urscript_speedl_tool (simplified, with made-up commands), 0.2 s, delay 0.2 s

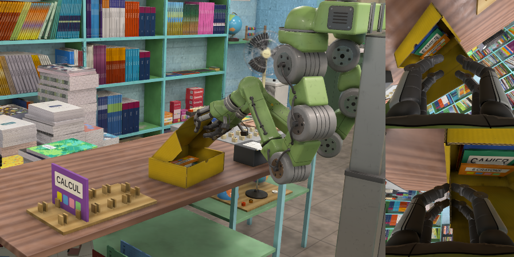R 104 526 1964, -59 69 42, -55 4 -83, 0, tips 18 -5 146, 18 8 146, -18 7 146, -18 -6 146. L 52 454 1758, -60 68 43, -80 -50 -33, 23, tips 18 20 147, 18 -20 147, -18 -20 147, -18 20 147. Base. Camera 675, 1 25 97, 100 -4 0

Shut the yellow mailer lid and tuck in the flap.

right: speedl(in_tool([0.000, 0.000, 0.000, 0.00, 0.00, 0.00]), a=5)
right: rq_move(255)
right: set_thumb([0.000, 0.000, 0.000])
right: set_index([0.000, 0.000, 0.000])
right: set_middle([0.000, 0.000, 0.000])
right: set_ring([0.000, 0.000, 0.000])
left: speedl(in_tool([-0.080, 0.005, -0.048, -0.01, -0.01, 0.98]), a=5)
left: rq_move(209)
left: set_thumb([0.000, 0.000, 0.000])
left: set_index([0.000, 0.000, 0.000])
left: set_middle([0.000, 0.000, 0.000])
left: set_ring([0.000, 0.000, 0.000])
set_base([0.000, 0.000, 0.00])
